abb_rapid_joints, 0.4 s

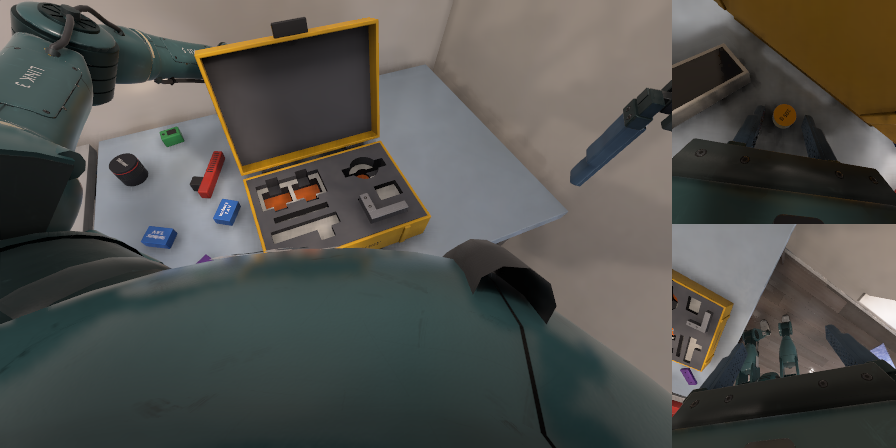R joints 112 50 -92 118 -70 97 -111, 374 -183 273, 0 0 -100, 0 -100 0, 110. L joints 81 47 -120 49 -25 79 -124, 491 328 17, -18 -69 -70, -97 25 0, 52. Torso joints 434. Base. Head 24 59. Camera 91 28 496, 47 21 -86, 41 -91 0
T_ROB_R: MoveAbsJ [112.3,50.0,-91.9,117.9,-70.2,96.7,-111.1], vmax, fine, tool0;
T_ROB_R: g_MoveTo 110.0;
T_ROB_L: MoveAbsJ [80.8,46.8,-120.1,48.9,-24.9,79.2,-123.7], vmax, fine, tool0;
T_ROB_L: g_MoveTo 52.3;
Set_torso [433.7];
Set_base [0.0,0.0,0.0];
Set_head [24.1,59.0];

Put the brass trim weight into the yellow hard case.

T_ROB_L: g_MoveTo 18.3;
